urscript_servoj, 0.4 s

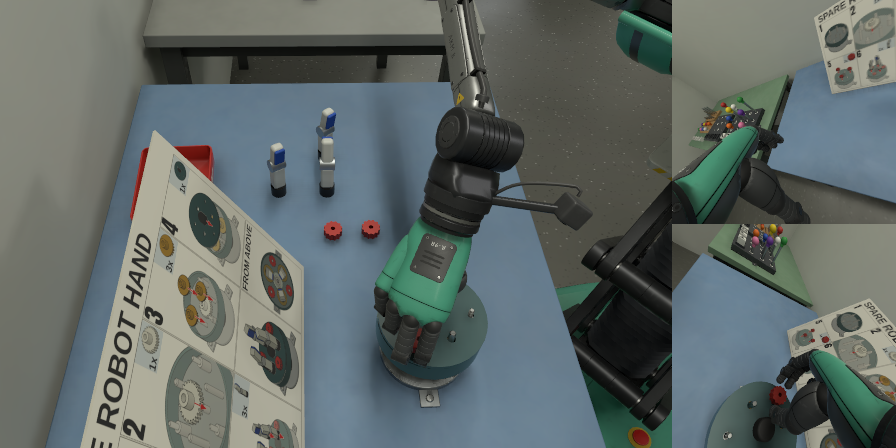R joints 126 50 -120 107 78 -46 42, 569 -149 117, 0 -1 -100, 93 36 -1, 31, tips 15 24 125, 24 70 126, 6 70 125, -10 41 64, -22 40 57. L joints 86 49 -51 112 59 -98 50, 542 178 241, 0 0 -100, -100 0 0, 96, tips 15 12 123, 21 -106 124, 4 -106 125, -12 -107 122, -28 -104 102. Torso joints 195. Base. Camera 849 8 686, -42 -46 -78, -75 66 2
servoj([2.2055, 0.8793, -2.0949, 1.8748, 1.3635, -0.8112, 0.7357]) # right
rq_move(173) # right
set_thumb([0.015, 0.024, 0.125]) # right
set_index([0.024, 0.070, 0.126]) # right
set_middle([0.006, 0.070, 0.125]) # right
set_ring([-0.010, 0.041, 0.064]) # right
set_little([-0.022, 0.040, 0.057]) # right
servoj([1.4987, 0.8490, -0.8826, 1.9534, 1.0368, -1.7076, 0.8656]) # left
rq_move(0) # left
set_thumb([0.015, 0.012, 0.123]) # left
set_index([0.021, -0.106, 0.124]) # left
set_middle([0.004, -0.106, 0.125]) # left
set_ring([-0.012, -0.107, 0.122]) # left
set_little([-0.028, -0.104, 0.102]) # left
set_torso([0.195])
set_base([0.000, 0.000, 0.0000])

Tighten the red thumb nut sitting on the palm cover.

servoj([1.9256, 0.9188, -1.7765, 1.6355, 1.9118, -0.8892, -0.4143]) # right
set_thumb([0.015, 0.023, 0.125]) # right
set_ring([-0.010, 0.040, 0.066]) # right
set_little([-0.021, 0.039, 0.059]) # right
servoj([1.5022, 0.8467, -0.8819, 1.9511, 1.0373, -1.7101, 0.8643]) # left
